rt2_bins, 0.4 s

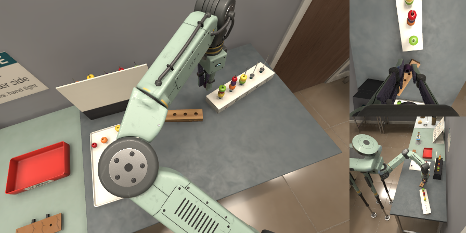R 722 -64 1010, 0 0 -100, -99 -12 0, 18. Base. Camera 382 125 1486, 48 -8 -88, -34 -94 -10

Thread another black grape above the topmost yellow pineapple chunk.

0 136 54 148 128 128 141 223 128 128 128
